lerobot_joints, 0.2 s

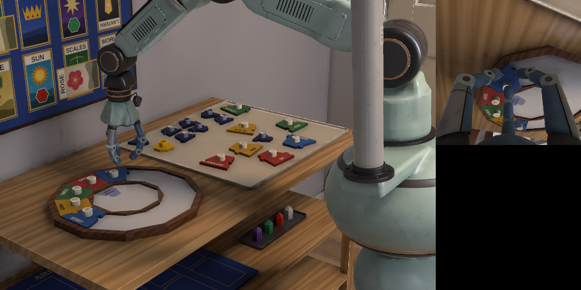R joints -16 59 68 -2 47 -151, 607 173 60, 2 0 -100, -98 21 -2, 33, tips 0 -25 147, 21 12 146, -22 13 146. Torso joints 310. Base. Camera -551 1220 707, 58 -72 -37, -78 -63 -1
{"j1.pos": -15.5, "j2.pos": 58.7, "j3.pos": 67.6, "j4.pos": -2.1, "j5.pos": 47.5, "j6.pos": -150.8, "grip.pos": 24, "thumb_x.pos": 0.0, "thumb_y.pos": -24.7, "thumb_z.pos": 146.6, "index_x.pos": 21.2, "index_y.pos": 12.2, "index_z.pos": 146.1, "middle_x.pos": -21.7, "middle_y.pos": 12.5, "middle_z.pos": 146.4, "t1.pos": 310.5, "forward.pos": 0.0, "left.pos": 0.0, "turn_left.pos": 0.0}

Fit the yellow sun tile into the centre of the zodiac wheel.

{"j1.pos": -10.0, "j2.pos": 58.3, "j3.pos": 67.4, "j4.pos": -1.4, "j5.pos": 48.5, "j6.pos": -153.9, "grip.pos": 24, "thumb_x.pos": 0.0, "thumb_y.pos": -24.7, "thumb_z.pos": 145.8, "index_x.pos": 21.2, "index_y.pos": 12.0, "index_z.pos": 146.1, "middle_x.pos": -21.2, "middle_y.pos": 12.3, "middle_z.pos": 145.7, "t1.pos": 310.5, "forward.pos": -0.2, "left.pos": 0.1, "turn_left.pos": 0.0}
